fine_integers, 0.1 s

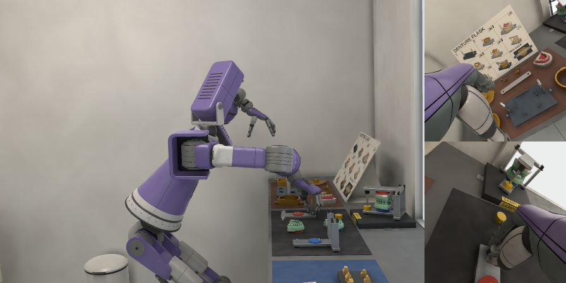R 513 -15 27, 0 1 -100, 94 -35 0, 8, tips 15 37 124, 21 61 126, 3 58 125, -13 55 122. L 319 419 292, 0 0 -100, -100 0 0, 96, tips 15 12 123, 21 -106 124, 4 -106 125, -13 -107 122. Base. Camera 344 -1876 558, -11 99 -12, 99 11 -6
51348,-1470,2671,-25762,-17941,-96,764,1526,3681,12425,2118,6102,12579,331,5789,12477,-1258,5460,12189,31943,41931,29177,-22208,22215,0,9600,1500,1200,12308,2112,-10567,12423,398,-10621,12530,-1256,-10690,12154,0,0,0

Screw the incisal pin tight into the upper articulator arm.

51338,-1485,2564,-27041,-15991,-87,0,1932,5836,11561,2034,4502,11980,430,5293,12178,-1258,5517,12151,31952,41904,29182,-22205,22215,-1,9600,1500,1200,12308,2112,-10567,12423,398,-10621,12530,-1256,-10690,12154,0,-7,0
